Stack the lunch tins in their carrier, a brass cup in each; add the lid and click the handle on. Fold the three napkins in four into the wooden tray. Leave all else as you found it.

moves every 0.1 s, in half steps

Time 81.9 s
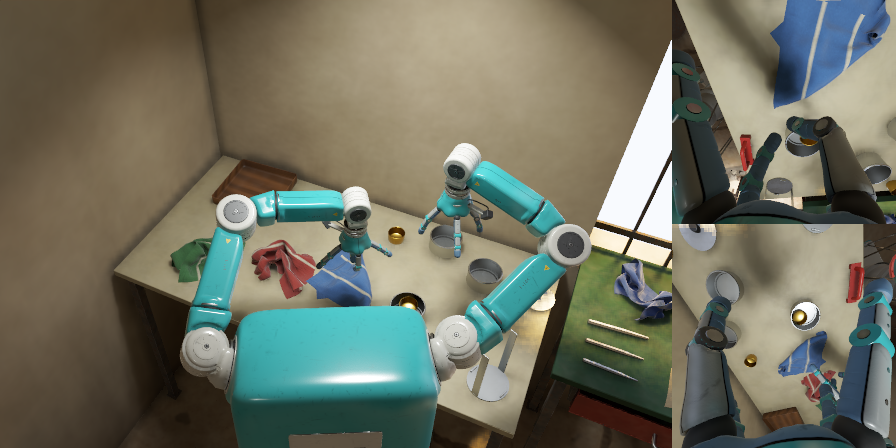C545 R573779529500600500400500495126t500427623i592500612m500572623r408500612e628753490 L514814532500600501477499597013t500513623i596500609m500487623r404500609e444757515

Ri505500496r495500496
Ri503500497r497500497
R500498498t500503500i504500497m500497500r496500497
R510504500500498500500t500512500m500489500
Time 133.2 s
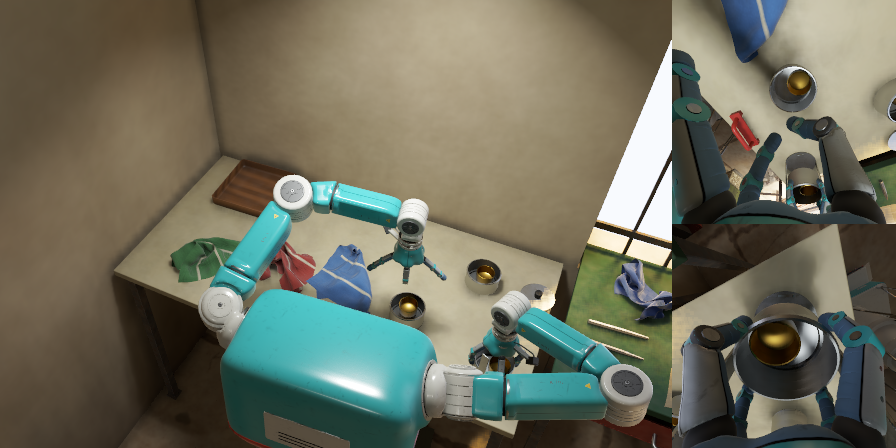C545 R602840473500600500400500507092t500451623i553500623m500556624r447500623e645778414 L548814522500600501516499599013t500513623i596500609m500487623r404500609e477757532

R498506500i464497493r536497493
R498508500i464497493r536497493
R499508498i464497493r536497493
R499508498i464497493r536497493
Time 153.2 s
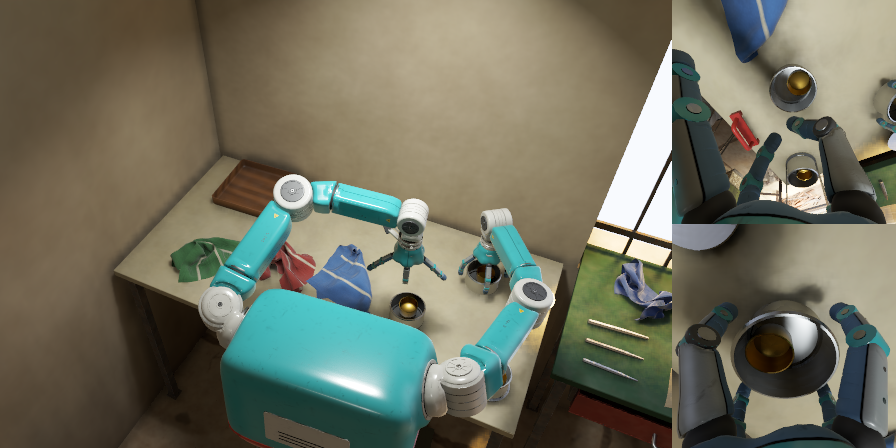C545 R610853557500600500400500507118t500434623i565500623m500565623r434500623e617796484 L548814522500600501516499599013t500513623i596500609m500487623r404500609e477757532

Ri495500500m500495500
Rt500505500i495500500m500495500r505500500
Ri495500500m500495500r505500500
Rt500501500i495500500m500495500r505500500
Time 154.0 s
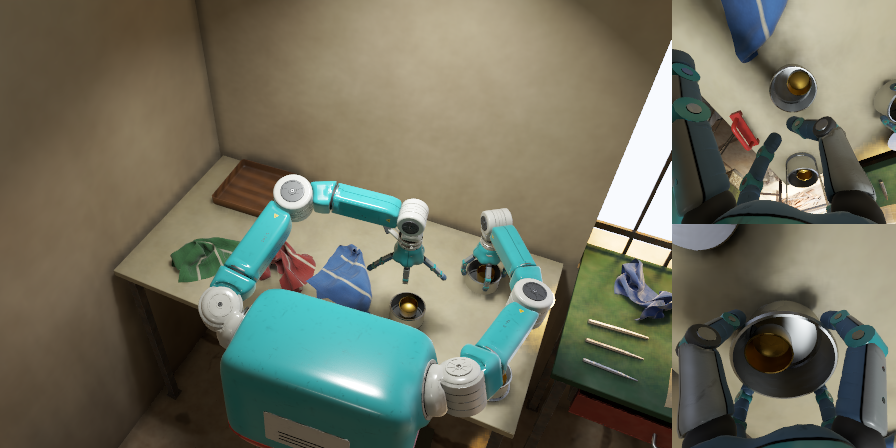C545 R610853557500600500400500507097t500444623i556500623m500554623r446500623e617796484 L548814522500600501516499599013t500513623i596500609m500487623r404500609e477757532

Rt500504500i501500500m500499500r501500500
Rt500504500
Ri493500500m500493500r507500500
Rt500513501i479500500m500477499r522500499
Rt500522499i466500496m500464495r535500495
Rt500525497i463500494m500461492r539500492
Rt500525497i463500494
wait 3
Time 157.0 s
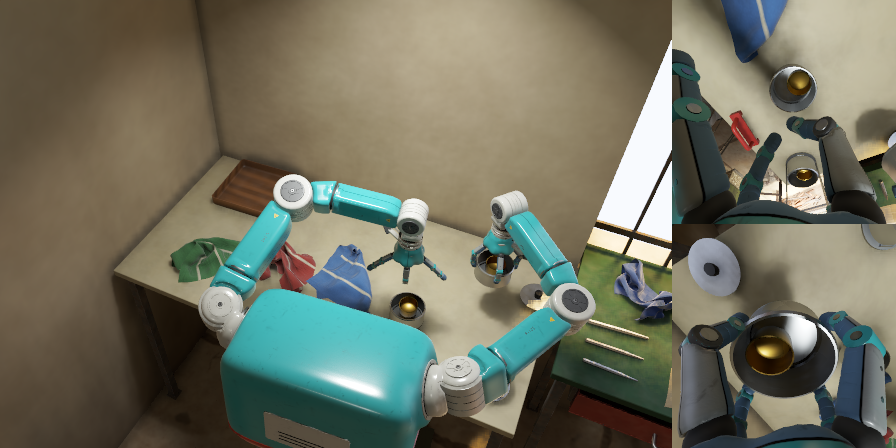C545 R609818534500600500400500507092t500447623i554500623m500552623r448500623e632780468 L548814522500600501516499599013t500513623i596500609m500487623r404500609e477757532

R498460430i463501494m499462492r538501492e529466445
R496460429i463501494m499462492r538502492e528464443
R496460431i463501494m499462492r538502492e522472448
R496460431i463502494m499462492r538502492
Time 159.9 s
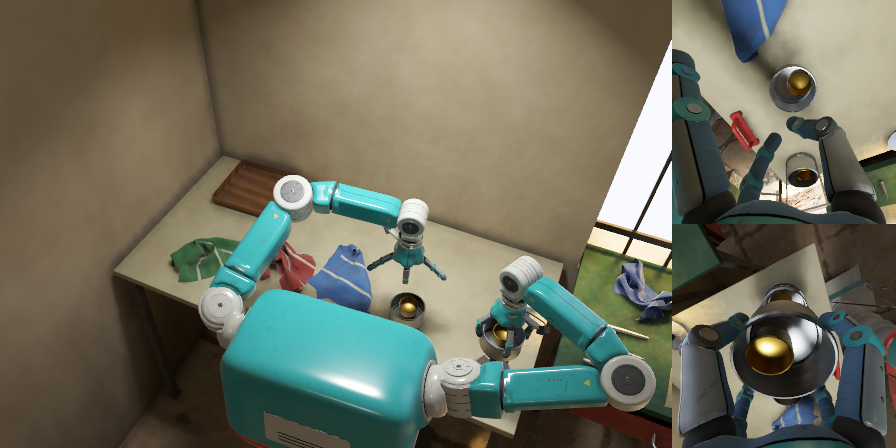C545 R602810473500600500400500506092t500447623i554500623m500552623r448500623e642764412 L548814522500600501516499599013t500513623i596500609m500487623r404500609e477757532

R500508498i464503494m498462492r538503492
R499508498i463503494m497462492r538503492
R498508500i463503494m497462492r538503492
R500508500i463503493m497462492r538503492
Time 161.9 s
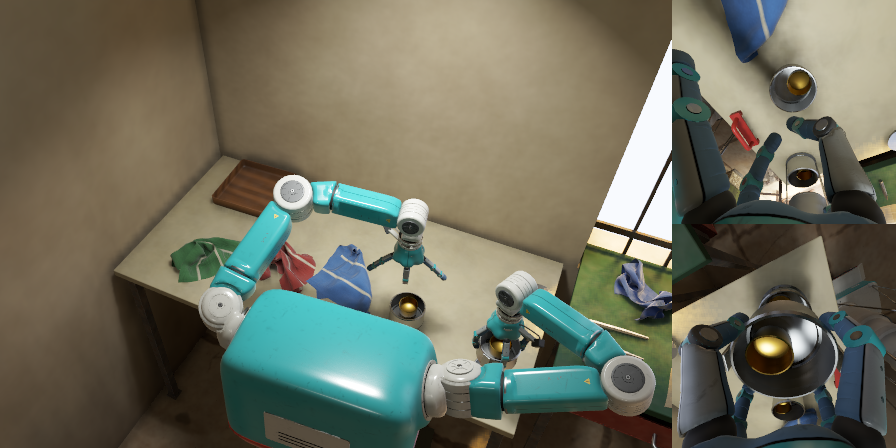C545 R602823473500600500400500506092t500447623i554500623m500552623r448500623e642766412 L548814522500600501516499599013t500513623i596500609m500487623r404500609e477757532

R499508498i464503494m497461492r538503492
R499508498i464503494m497461492r538504492
R500508500i464504494m497461492r538504492
R500508500i464504494m497461492r538504492
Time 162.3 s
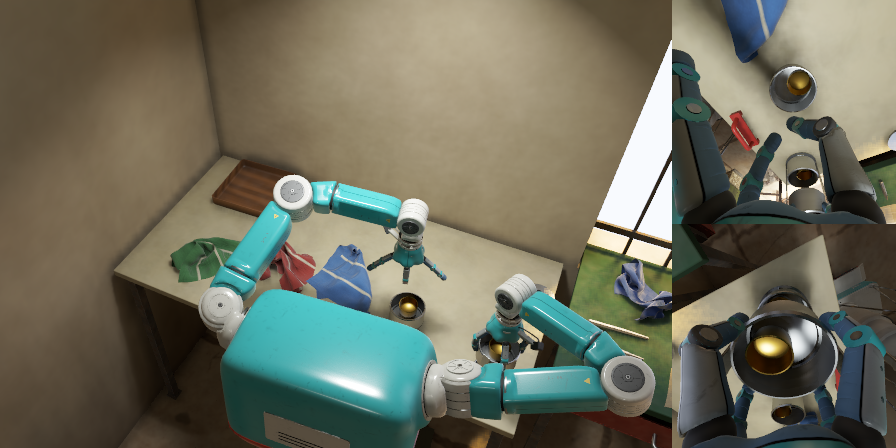C545 R602825473500600500400500506092t500447623i554500623m500552623r448500623e643767413 L548814522500600501516499599013t500513623i596500609m500487623r404500609e477757532

R499508498i464504494m497461492r538504492
R499508498i464504494m497461492r538504492
R500508498i464504494m497461492r538504492
R500508500i464504494m497461492r538504492
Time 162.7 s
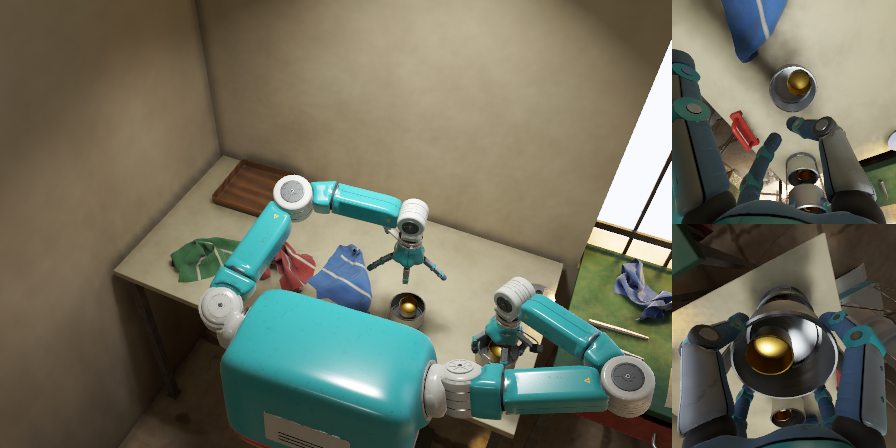C545 R602828473500600500400500506092t500447623i554500623m500552623r448500623e643768413 L548814522500600501516499599013t500513623i596500609m500487623r404500609e477757532

R500508500i464504494m497461492r538504492
R498508500i464504494m497461492r538504492
R499508498i464504494m497461492r538504492
R500508498i464504494m497461492r538504492
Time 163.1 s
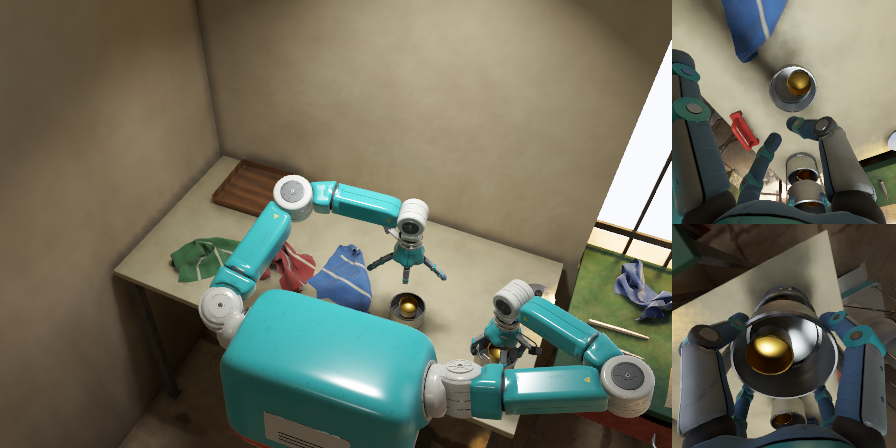C545 R602830473500600500400500506092t500447623i554500623m500552623r448500623e643769413 L548814522500600501516499599013t500513623i596500609m500487623r404500609e477757532

R500508498i464504494m497461492r538504492e504512501
R500508500i464504494m497461492r538504492e505518503
R499508498i464504494m497461492r538504492e503516505
R499506498i464504494m497461492r538504492e501514504
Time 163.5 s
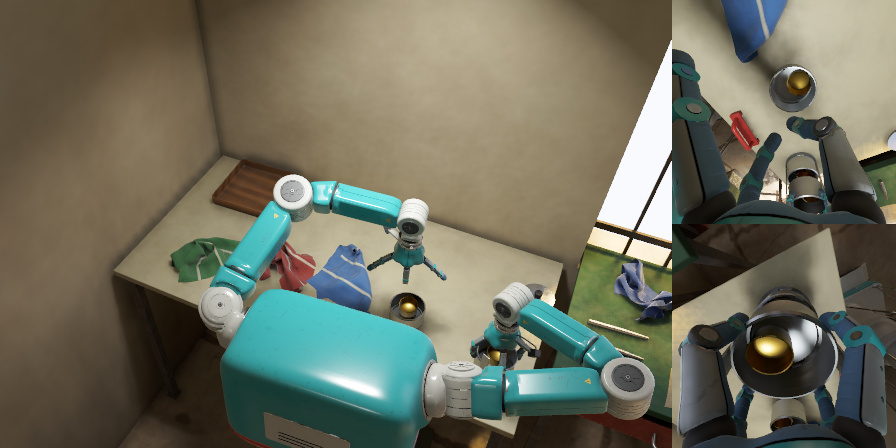C545 R602833473499600500400499506092t500447623i554500623m500552623r448500623e644771414 L548814522500600501516499599013t500513623i596500609m500487623r404500609e477757532

R500506500i464504494m497461492r539504492e504516501
R500508500i464504494m497461492r539504492
R499510498i464504494m497461492r539504492
R499508498i464504494m497460491r538504491
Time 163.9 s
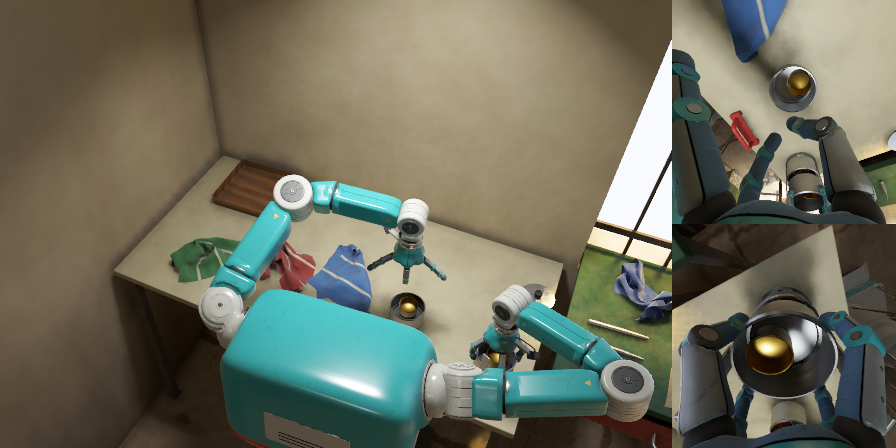C545 R602835473499600500400499506092t500447623i554500623m500552623r448500623e645774414 L548814522500600501516499599013t500513623i596500609m500487623r404500609e477757532

R500504500500500498500i464504494m497460491r539504491e503514503
R500502500t500523497i465504494m497461491r539504491
Ri465504495m497461492r539504492
Ri465504494m497460491r539504491
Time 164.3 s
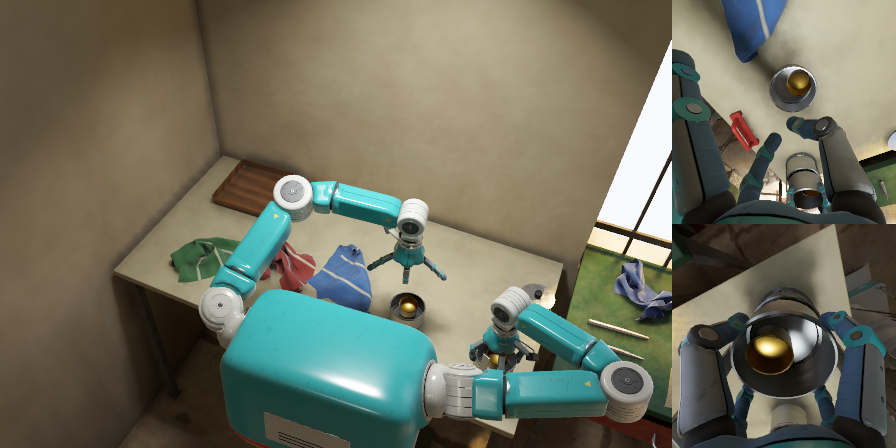C545 R602837473500600501400500506092t500447623i554500623m500552623r448500623e645776415 L548814522500600501516499599013t500513623i596500609m500487623r404500609e477757532

R499496498i465504494m497460491r539504491
Ri465504495m497460492r539504492
Ri465504495m497461492r539504492
R499498498i465504494m497461492r539504492
R500500498i465504494m497461492r539504492
R500502498i465504494m497461492r539504492
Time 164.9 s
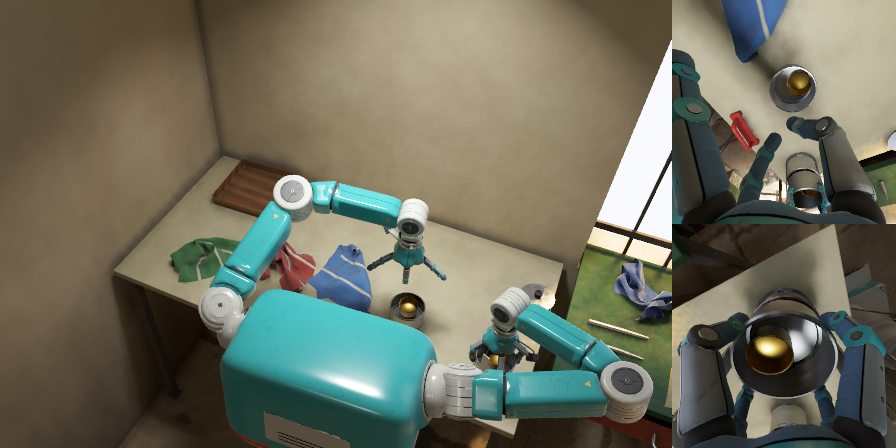C545 R602837473500600501400500506092t500447623i554500623m500552623r448500623e645776415 L548814522500600501516499599013t500513623i596500609m500487623r404500609e477757532

R499502498i465504494m497461492r539504492
R499502498i465504495m496461492r539504492e501514502
R499504498i465504495m496461492r539504492
R500504498i465504495m496461492r539504492
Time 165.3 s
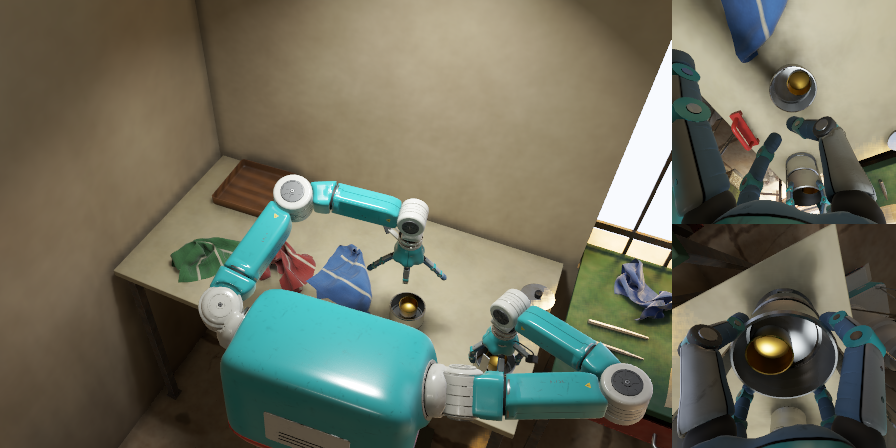C545 R602838473500600500400500506092t500447623i554500623m500552623r448500623e645778415 L548814522500600501516499599013t500513623i596500609m500487623r404500609e477757532

R500504500i465504495m496461492r539504492
R498502500i465504495m496461492r539504492
R499504498i465504495m496461492r539504492
R500504498i465504495m496461492r539504492
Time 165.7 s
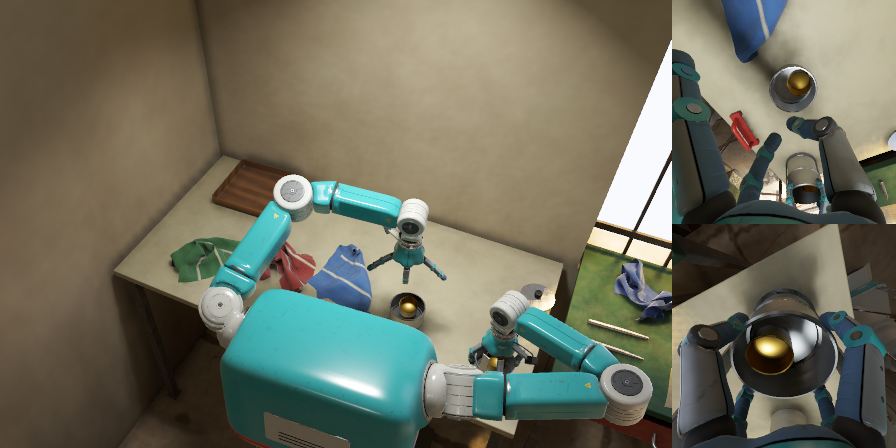C545 R602840473500600500400500506092t500447623i554500623m500552623r448500623e645779415 L548814522500600501516499599013t500513623i596500609m500487623r404500609e477757532

R500502498i465504495m496461492r539504492e500512502
R500504498i465504495m496461492r539504492
R499506498i465504495m496461492r539504492
R500496500i465504495m496461492r539504492
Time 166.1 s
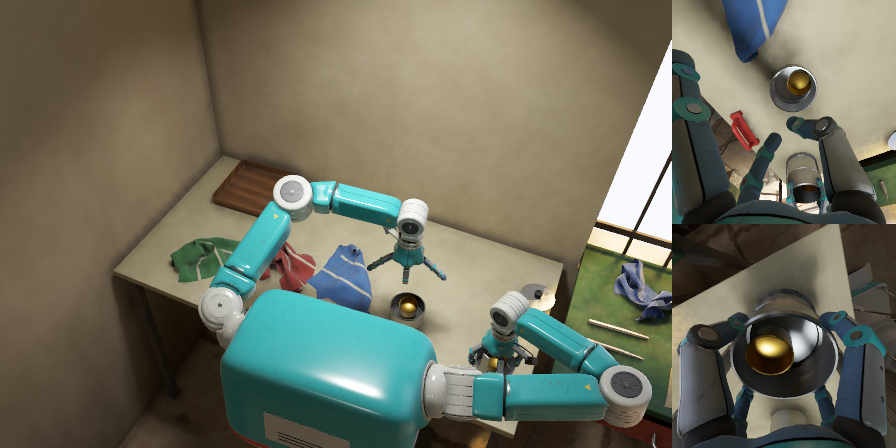C545 R602840473500600501400500506092t500447623i554500623m500552623r448500623e646780415 L548814522500600501516499599013t500513623i596500609m500487623r404500609e477757532

Ri465504495m496460492r539504492
R500498498500500500500i465504495m496461492r539504492
Ri465504495m496461492r539504492
Ri465504495m496461492r539504492
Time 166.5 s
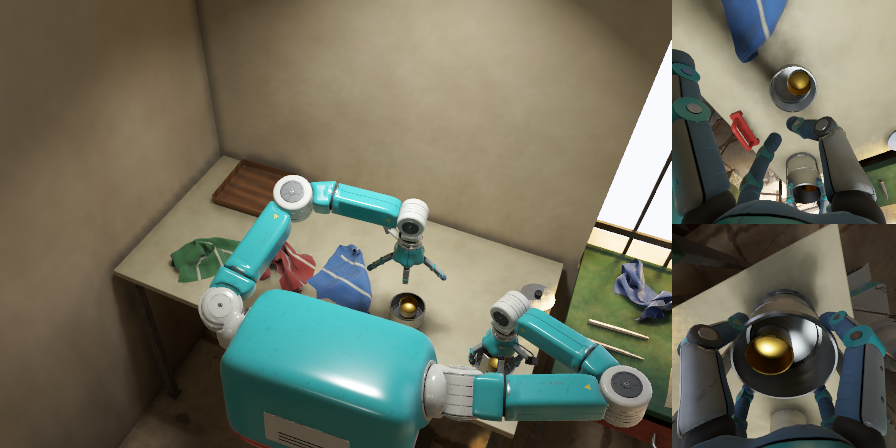C545 R602840473500600500400500506092t500447623i554500623m500552623r448500623e646780415 L548814522500600501516499599013t500513623i596500609m500487623r404500609e477757532

R498498500i465504495m496461492r539504492
Rt500513500i480503499m498477498r523503498
Rt500501500i498500500m500498500r502500500
Rt500499500i501500500m500501500r499500500
Rt500498500i502500500m500502500r498500500
Rt500497500i503500500m500503500r497500500
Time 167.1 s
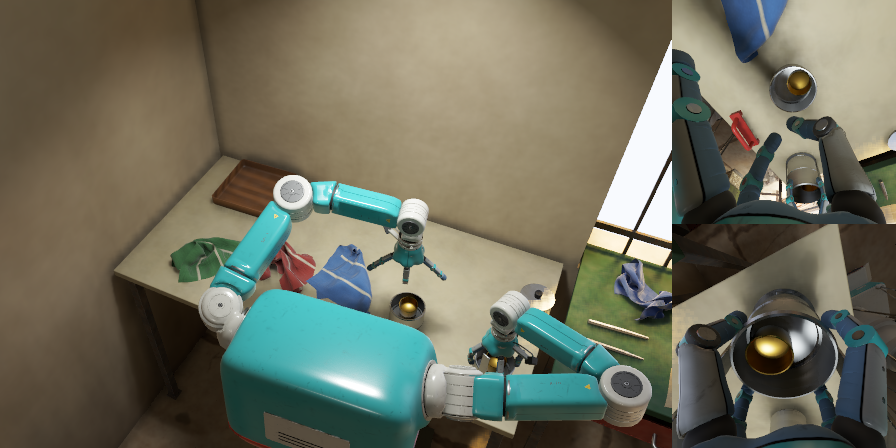C545 R602840473500600500400500506097t500444623i556500623m500555623r445500623e646780415 L548814522500600501516499599013t500513623i596500609m500487623r404500609e477757532

Rt500493500i507500500m500506500r494500500
Rt500490500i511500500m500510500r490500500
Rt500493500i507500500m500508500
Rt500497500i502500500
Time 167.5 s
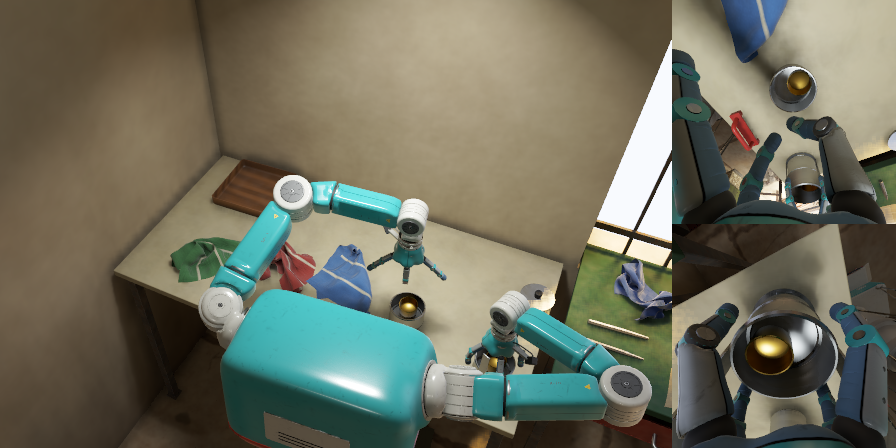C545 R602840473500600500400500506116t500435623i565500623m500564623r436500623e646780415 L548814522500600501516499599013t500513623i596500609m500487623r404500609e477757532

Ri499500500
hold
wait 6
R500498498498502500500
hold
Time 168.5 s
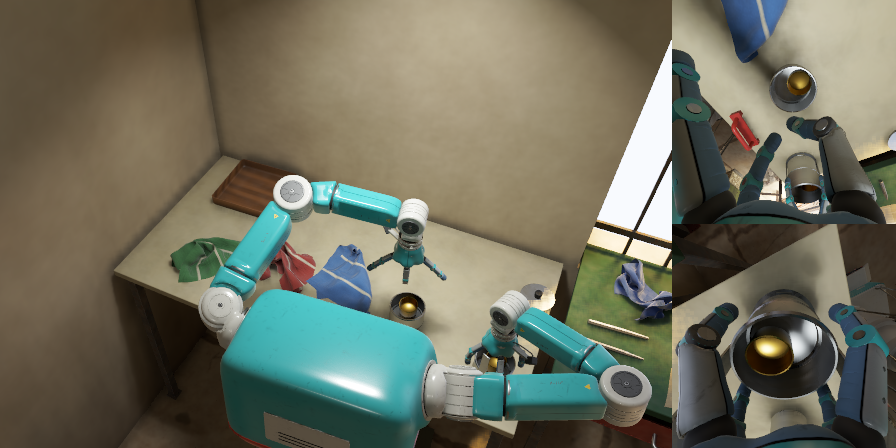C545 R602840473500600499400500507116t500435623i564500623m500564623r435500623e646780415 L548814522500600501516499599013t500513623i596500609m500487623r404500609e477757532

hold
hold
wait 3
R499488498
R499476498
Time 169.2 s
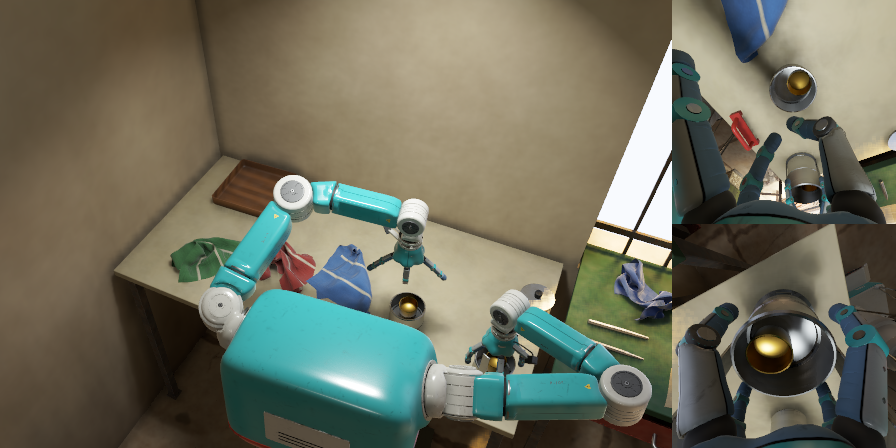C545 R602839473500600499400500507116t500435623i564500623m500564623r435500623e646780415 L548814522500600501516499599013t500513623i596500609m500487623r404500609e477757532

R498464500
R500456500
R500452500
R500452498
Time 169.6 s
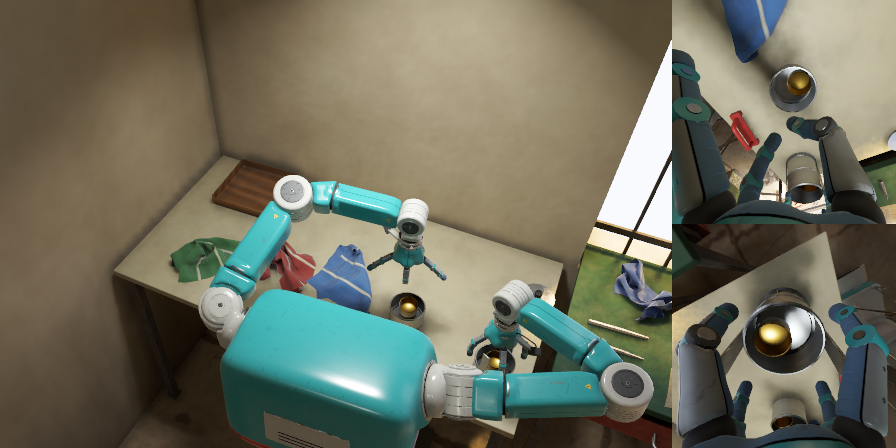C545 R602830473500600499400500507116t500435623i564500623m500564623r435500623e645776415 L548814522500600501516499599013t500513623i596500609m500487623r404500609e477757532

R499452498502500500500
R499452498
R499452498
R500452498
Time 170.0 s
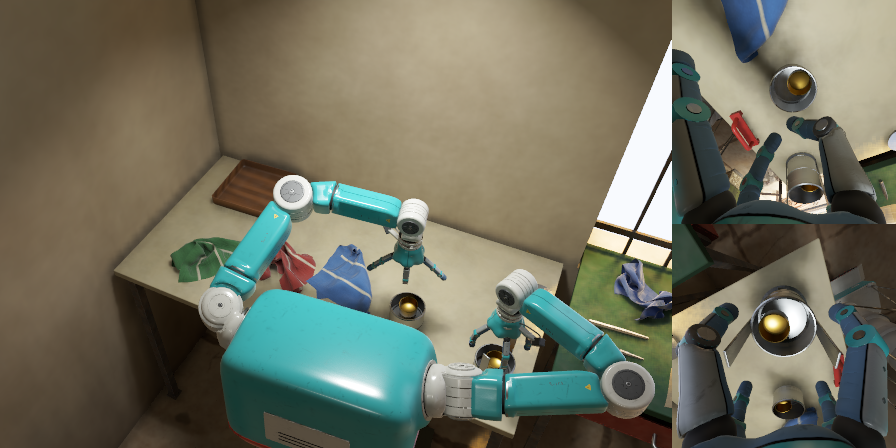C545 R602819473500600500400500507116t500435623i564500623m500564623r435500623e644772414 L548814522500600501516499599013t500513623i596500609m500487623r404500609e477757532

R500452500
R498454500
R499466498
R500478498
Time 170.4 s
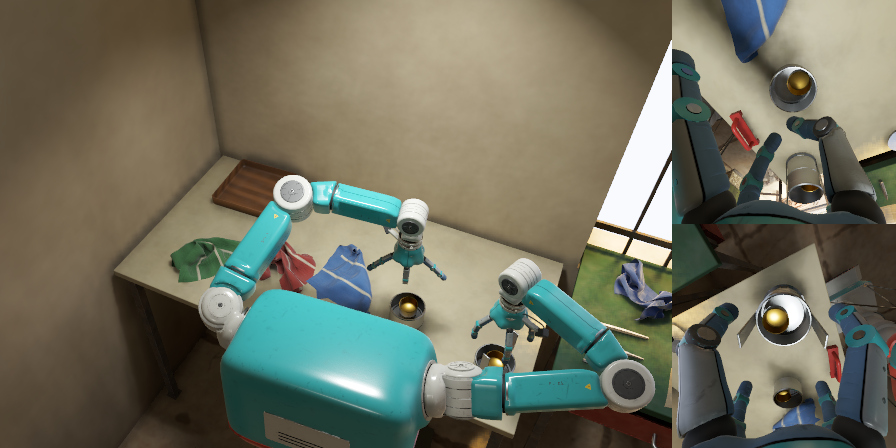C545 R602811472500600500400500507116t500435623i564500623m500564623r435500623e644770415 L548814522500600501516499599013t500513623i596500609m500487623r404500609e477757532

R500488498
hold
hold
R495496505t500497500i504500500m500504500r496500500 L485496505t500504500m500496500
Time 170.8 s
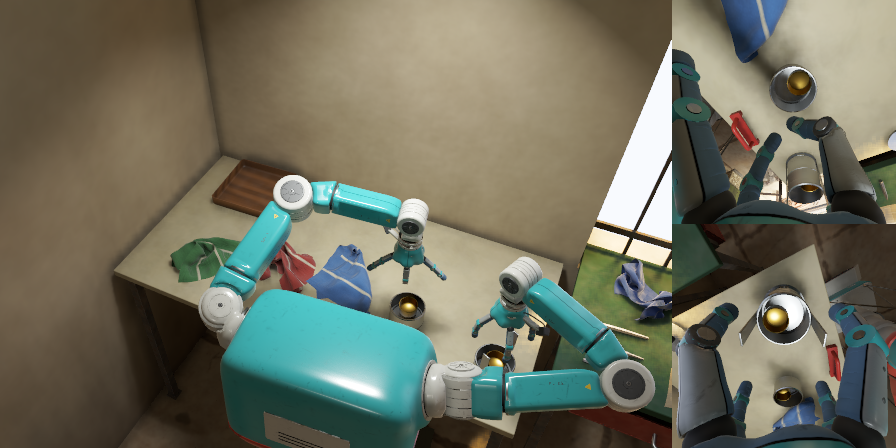C545 R602811472500600500400500507116t500435623i565500623m500565623r435500623e644770415 L548814522500600501516499599013t500513623i596500609m500487623r404500609e477757532

R489496512500500498500 L468492513500502500500t500513500m500487500
R483496519t500497500 L454488522500504500500t500520500m500480500
R480496522 L442486528500504500500t500525500m500474500
R480498526 L434486530500504500500t500526500m500472500
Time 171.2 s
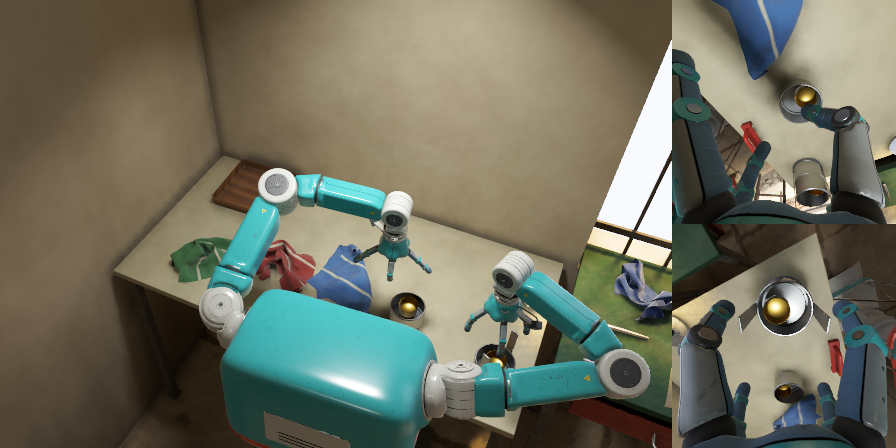C545 R598810477501600500400501507124t500431623i569500623m500568623r431500623e645774424 L537812527501600501519499598058t500536624i596500609m500466623r404500609e467756537

R477498529e498504551 L427484532500504500500t500527500m500471500
R475496529e495494546 L426482534500504502500t500527500m500471500
R475494527e494490542 L426482534500504502500t500524499m500475499
R477496528e492492541 L427484532500504500500t500515499
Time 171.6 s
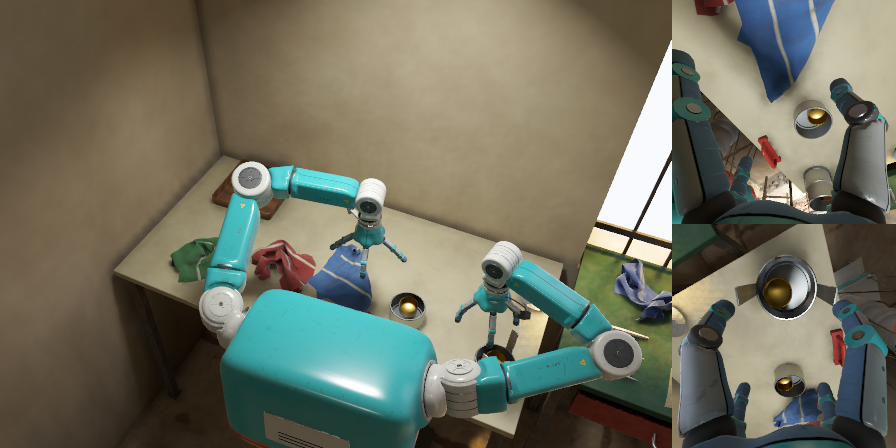C545 R594810483501600500400501507124t500431623i569500623m500568623r431500623e644774435 L523810534500600501521499598117t500566624i596500609m500435624r404500609e451754541

R477498528e492498541 L427484532500504500500m500492499
R475500527e493496537 L426484534500504502500
R475500527e489490538 L428482535500506500500
R476502525e489494537 L426484534
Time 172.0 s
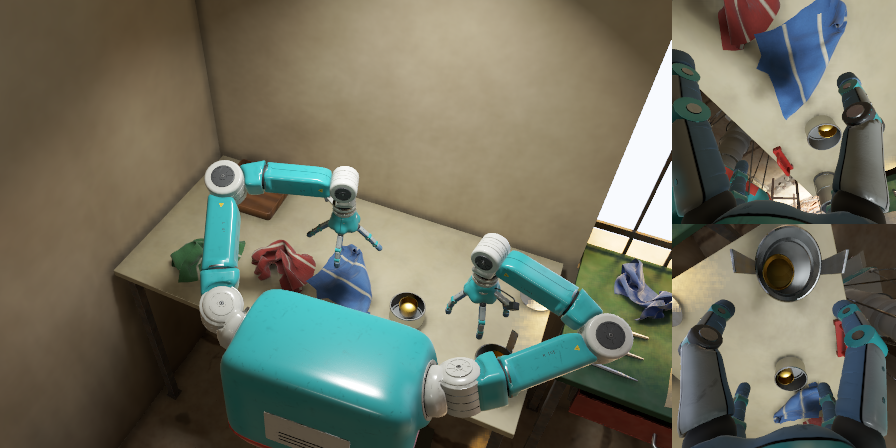C545 R588810490501600500400501507124t500431623i569500623m500568623r431500623e642773444 L505806543501600500525499597126t500573623i596500609m500427623r404500609e435754542

R473504527e487494538 L430486535500504502500
R465512535e483494547 L444490528500504502500
R457520543e478504560 L458492523500504500500
R452530548502498500500 L469494519500504500500
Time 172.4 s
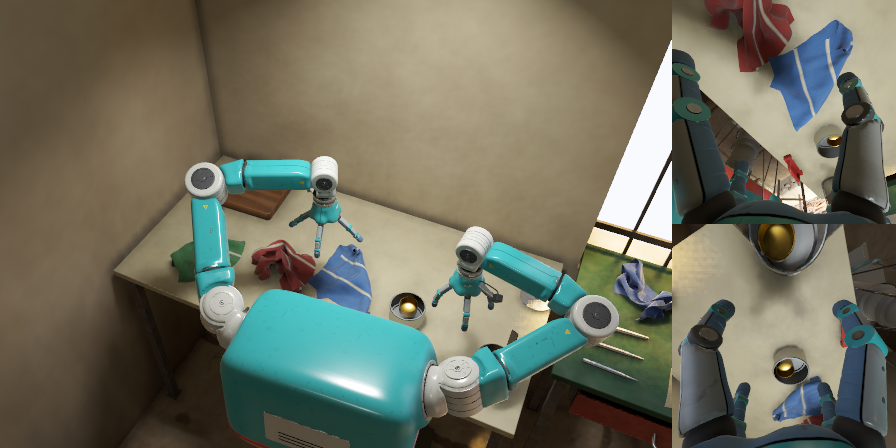C545 R581813497501600500400501507124t500431623i569500623m500568623r431500623e638772455 L495805549500600500528500596126t500573623i596500609m500427623r404500609e423755541

R448538547 L476496517500504500500
R449540543 L478496515500504500500
R449540543 L476496515500504500500
R449542543 L476496515500504500500
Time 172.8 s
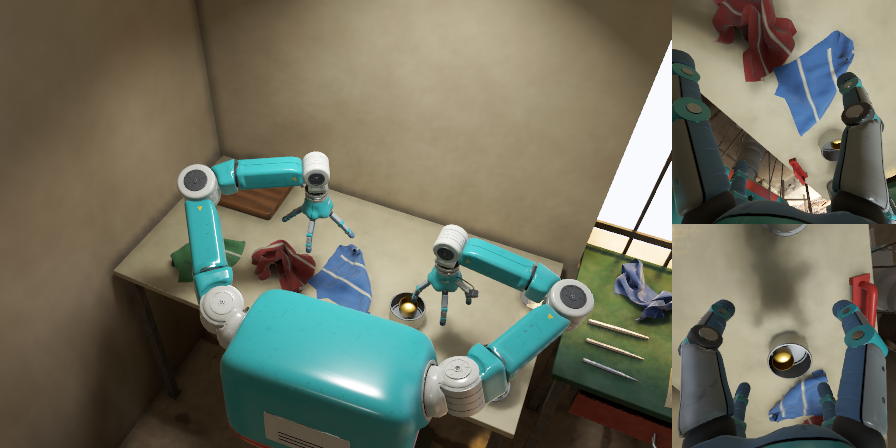C545 R569824509501600500400501506124t500431623i569500623m500568623r431500623e631778469 L489805553500600500531500595126t500573623i596500609m500427623r404500609e419756540

R449542543 L476498517500504500500
R451540544 L477498517502504500500
R451540544 L478496515502504500500
R454538539 L478496513
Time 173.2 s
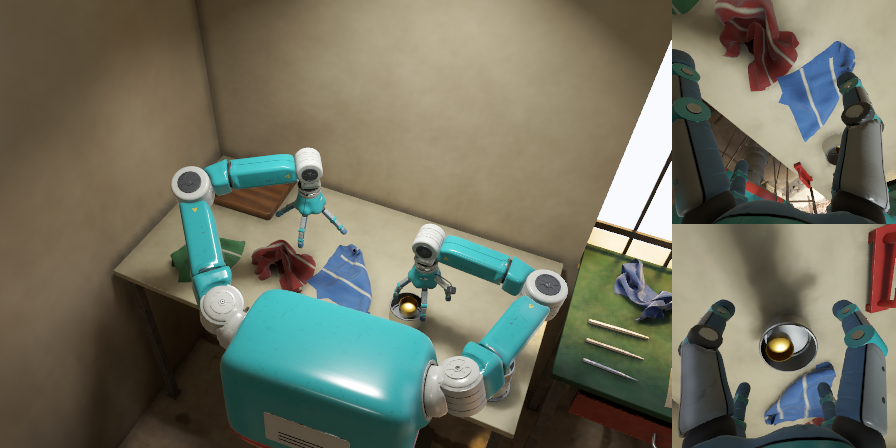C545 R558833519501600500400501506124t500431623i569500623m500568623r431500623e622784481 L484804557500600500534500594126t500573623i596500609m500427623r404500609e415757540

R459532534 L481498512500502500500
R469522526 L486498509
R480514516 L491496504500502500500
R490506506 L496496501
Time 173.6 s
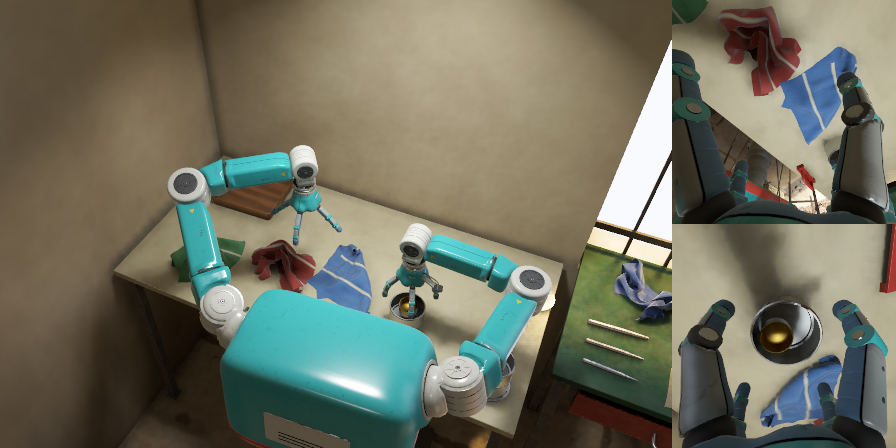C545 R552838524501600500400501506124t500431623i569500623m500568623r431500623e615788487 L481805559500600500535500594126t500573623i596500609m500427623r404500609e412758539

hold
hold
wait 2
R500504498t500503500i497500500m500497500r503500500
R499512498t500507501i492500502m500491502r509500502
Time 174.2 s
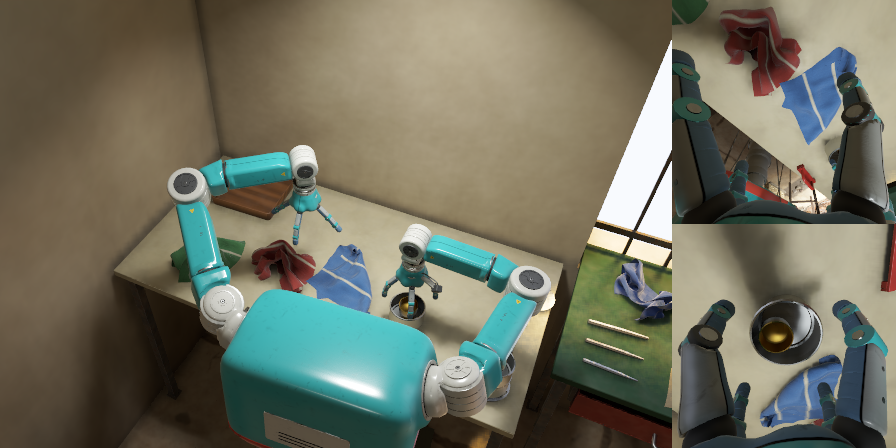C545 R552839524500600500400500506122t500432623i568500623m500568623r432500623e615788487 L481805559500600500535500594126t500573623i596500609m500427623r404500609e412758539

R499522498t500502500i498500500m500498500r502500500
R498528500500502502500t500506501i492500502m500491502r509500502
R498530500t500499500i502500499m500502499r498500499
R499532498500500500500m500503499
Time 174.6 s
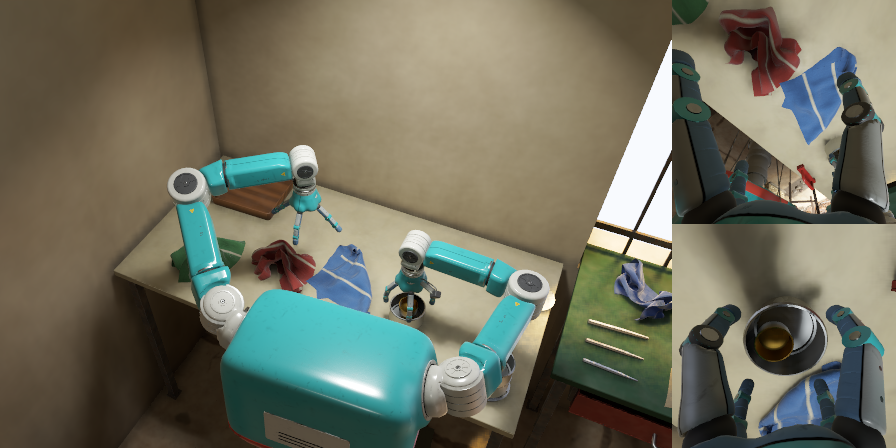C545 R552845524500600500400500507110t500437624i562500625m500561624r439500624e614792487 L481805559500600500535500594126t500573623i596500609m500427623r404500609e412758539

R499532498
R499530498
R500524498
R500514498r499500500
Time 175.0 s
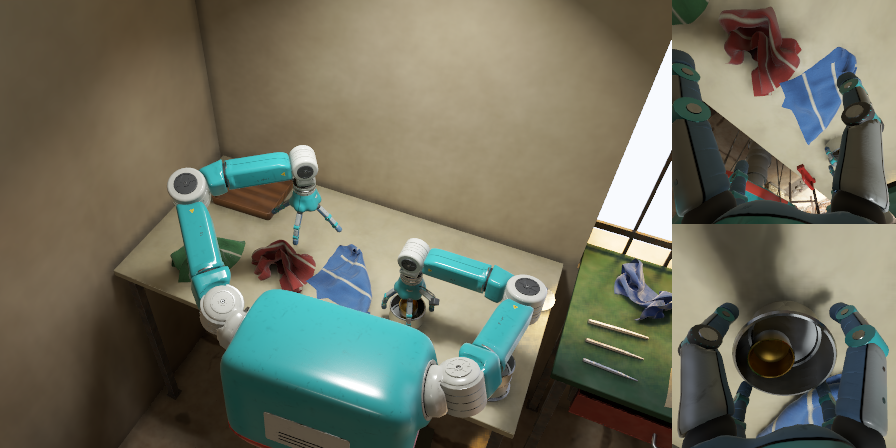C545 R552852524500600500400500507117t500435624i565500623m500565623r435500623e614796487 L481805559500600500535500594126t500573623i596500609m500427623r404500609e412758539

hold
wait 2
Rt500505500i495500500m500495500r505500500
hold
Rm500495500r505500500
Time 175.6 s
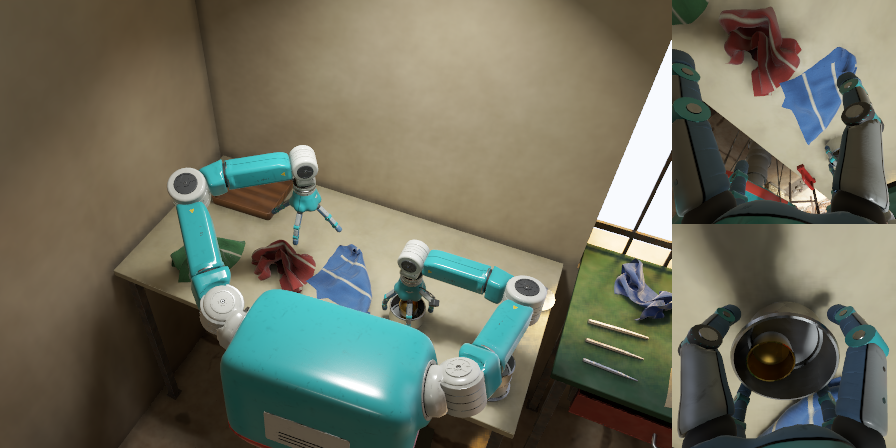C545 R552853524500600500400500507110t500438624i562500623m500562623r438500623e614796487 L481805559500600500535500594126t500573623i596500609m500427623r404500609e412758539

Rt500502500i496500500m500495500r505500500
Ri496500500m500495500r505500500
Rt500502500i495500500m500495500r505500500
Rt500503500i495500500m500495500r505500500
